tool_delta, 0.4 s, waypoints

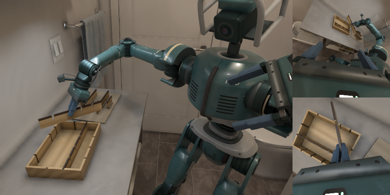R -312 512 746, -40 87 -29, -58 1 81, 4. L 201 225 386, -72 59 37, 14 -41 90, 110. Base. Camera 1502, 1 50 87, 100 -3 0

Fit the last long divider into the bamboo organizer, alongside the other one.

R533457522529500448496 L500500500 B500500500
